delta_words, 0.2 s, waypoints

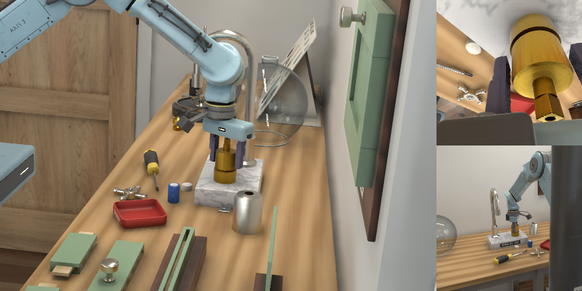R 25 487 1393, 0 100 0, 81 1 -58, 53. Base. Camera 1415, 2 32 95, 100 -6 0

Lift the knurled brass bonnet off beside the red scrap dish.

R right 9 down 1 away 8 cw 27 B500500500
